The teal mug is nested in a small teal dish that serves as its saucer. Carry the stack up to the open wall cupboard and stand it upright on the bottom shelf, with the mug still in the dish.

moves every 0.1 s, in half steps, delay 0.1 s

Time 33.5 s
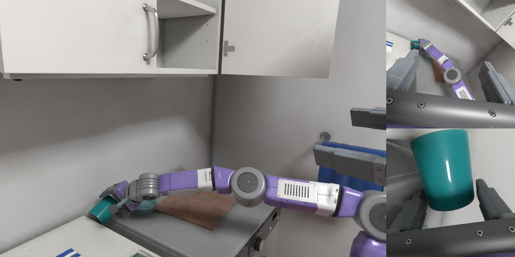C512 R430618472432553550437422497075e543578427 L552518341442507581572458555094e654528263

hold
R500500500500500500460
R500500500500500500490
R500500500500500500490
R500500500500500500490
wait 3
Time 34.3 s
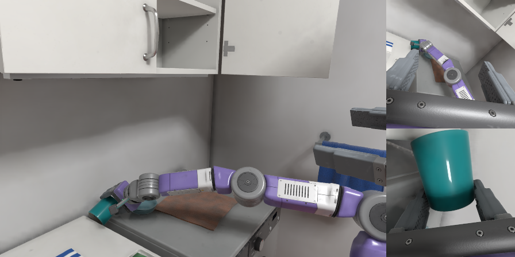C512 R430618472432553550437422497067e543578427 L552518341442507581572458555094e654528263

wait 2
R500494500
R500486498
R502470496
R505458495
R513456489
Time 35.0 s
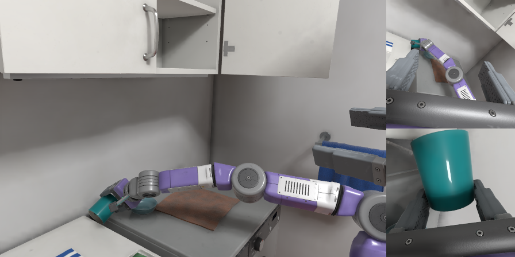C512 R431614471432553550437422497067e544573429 L552518341442507581572458555094e654528263

R522464484498498502500
R537474478494496503500
R552486472489496505500
R563494463483494506500
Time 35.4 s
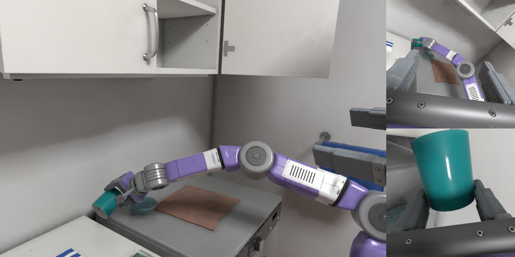C512 R438609466430554546439421499067e551556436 L552518341442507581572458555094e653528263

R571500460479490508500
R577500463477488509500
R578502469477488509500
R579502475477488509500
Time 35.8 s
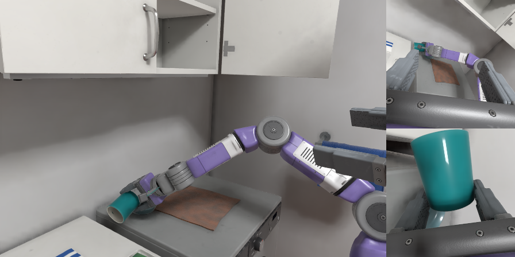C512 R454609458423556532443418507067e565540444 L552518341442507581572458555094e653528263

R580502483477490509500
R581500495479490508500
R580500501483490506500
R578502507489494505500
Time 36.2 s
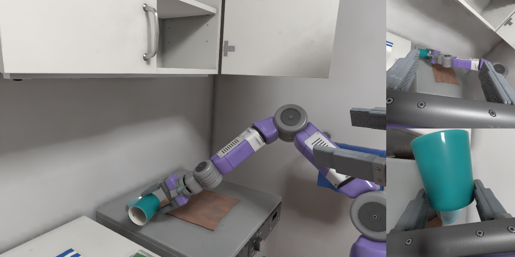C512 R472610457419556517446417515067e581535455 L552518341442507581572458555094e653528263

R572504506494498503500
R556510505
R542518503e535514528
R530526501500500502500e521524529
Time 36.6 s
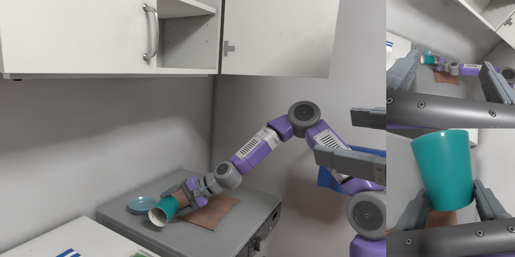C512 R485612457418555515447417516067e592535461 L552518341442507581572458555094e653528263

R522530499
R513526495
R506516497
R502508498
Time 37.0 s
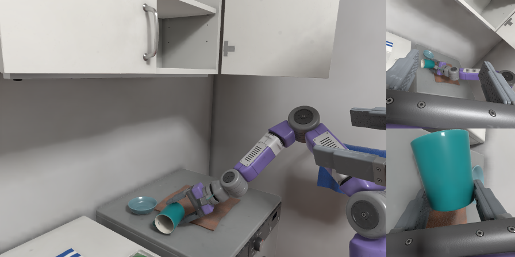C512 R488618457418555515447417516067e593539464 L552518341442507581572458555094e654528263

hold
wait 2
R500500500
R500502500
R502506500
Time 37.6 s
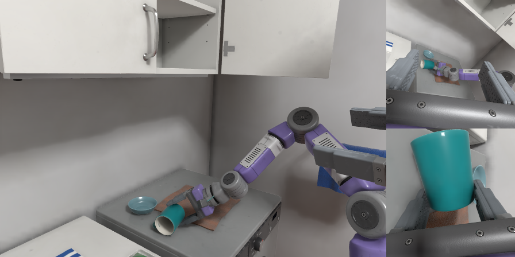C512 R488619457418555515447417516067e593540465 L552518341442507581572458556094e654528263

R502508500
R500508498
R500498500
hold
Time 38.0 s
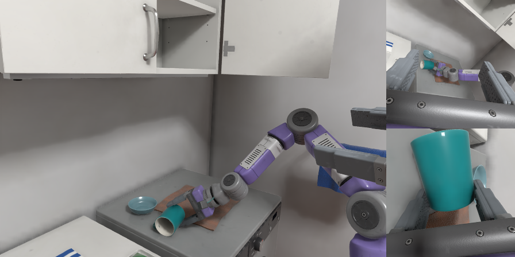C512 R488619457418554516448416516067e593540465 L552518340442507581572458555094e654528263

hold
hold
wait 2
R500500498500500500510
R500500498500500500506
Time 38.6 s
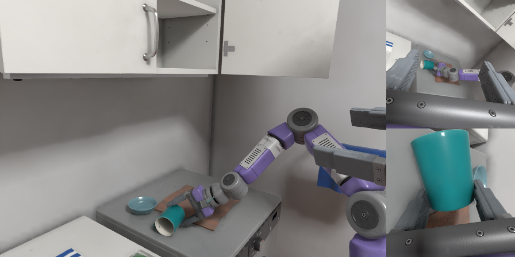C512 R488619457418555515447417516067e592540465 L552518341442507581572458555094e654528263

hold
hold
hold
hold
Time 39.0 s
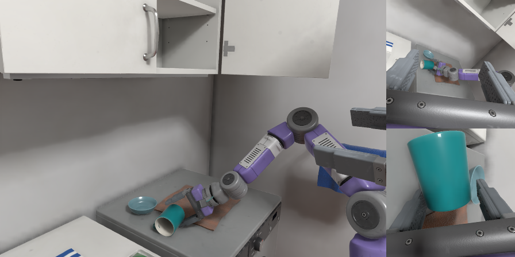C512 R488619457418555516448416516073e592540465 L552518341442507581572458555094e654528263

R504502498496502500500
R510496497492504501500
R521488496490504501500
R529480495
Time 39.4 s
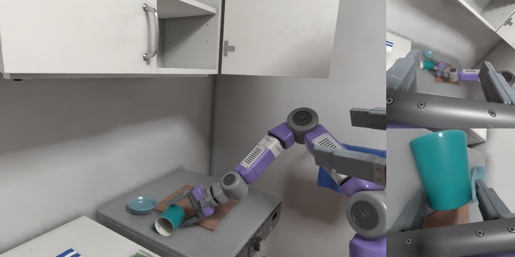C512 R490619457418555515448417520074e595539465 L552518341442507581572458555094e654528263

R529476491499506494506
R522478486502512486500
R512480483505516478511
R504484482507520473500
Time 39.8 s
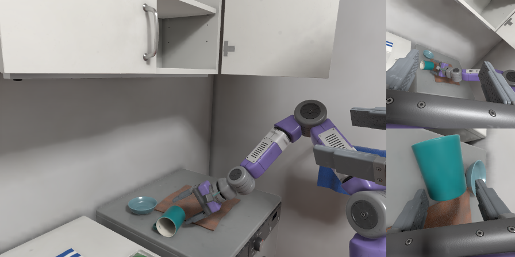C512 R495614455422560520444420523078e594528456 L552518341442507581572458556094e654528263

R496484483507520471503
R492486483508520469500
R492492481508520469500
R490496479508518467500
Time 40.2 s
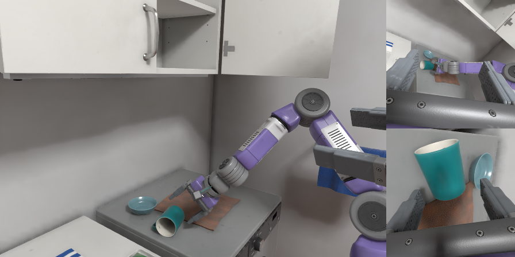C512 R494610451441573534432432528087e585522445 L552518341442507581572458556094e654528263

R490498481510518467500
R488500480512516467500
R486502482512514467500
R484502484512514467500
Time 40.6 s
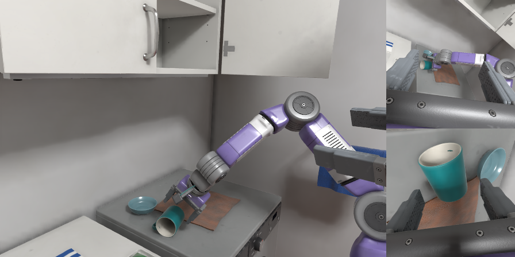C512 R491610447464581546421448532087e573528440 L552518341441507581572458556094e654528263

R484502484512514467500
R484504484514512467500
R484506486514510467500
R484506486514508469500
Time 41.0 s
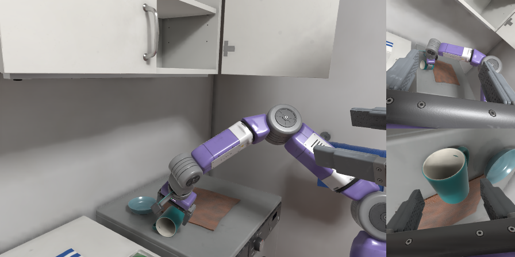C512 R488611443490583556413465536087e559538432 L552518341441507581572458556094e654528263

R485506488513506471500
R489504489513504477500
R493504493510504483500
R495502495505502489500
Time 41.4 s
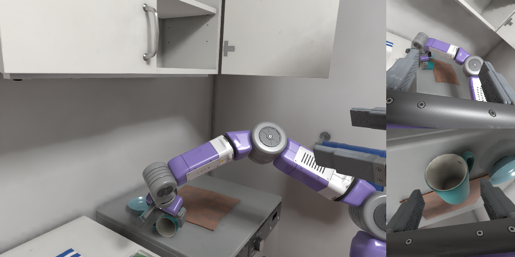C512 R485612441508577563409479537087e549548423 L552518341442507581572458556094e654528263

R496502498503500492500
hold
hold
hold
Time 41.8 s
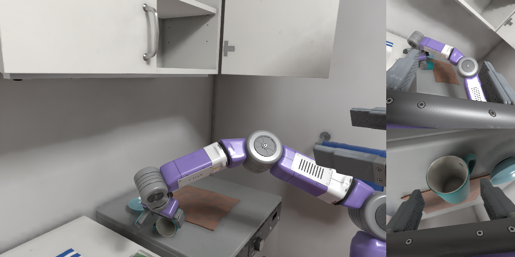C512 R484612440512576564409483537087e548550421 L552518341442507581572458556094e654528263

R502504504500500502495
R505512511500496502500
R506522521500492504500
R505532527500490504500
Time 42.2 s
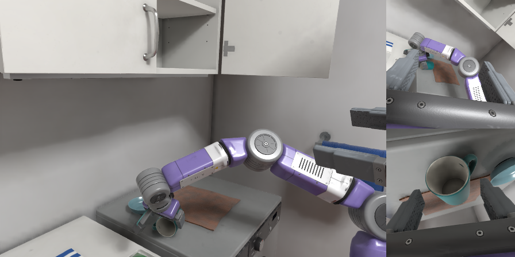C512 R485615442509576565408481534086e549549424 L552518341442507581572458555094e654528263

R505534529500492504500
R503530527
R502522520
R503518512
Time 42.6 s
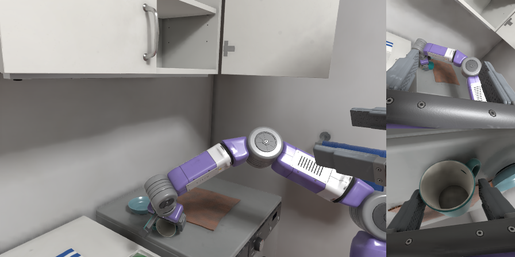C512 R486621448505576565407480531082e550549428 L552518341442507581572458555094e654528263

R501508506
R500502502
hold
hold
R500500500500500500460
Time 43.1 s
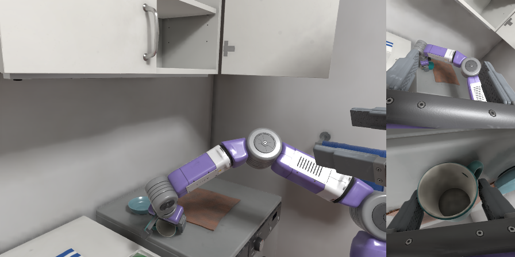C512 R486622449505576565407480531082e550550428 L552518341442507581572458555094e654528263

R500500500500500500460
R500500500500500500460
R500500500500500500460
R500500500500500500490
R500500500500500500490
R500500500500500500490
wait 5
R500492500
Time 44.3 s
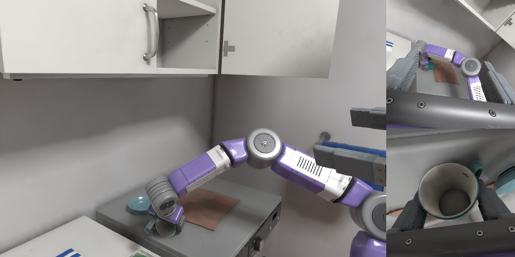C512 R486622449505576565407480531073e550550428 L552518341442507581572458555094e654528263

R500482502498502500500
R496470504495504505500
R494464503492508513500
R491466505488512519500
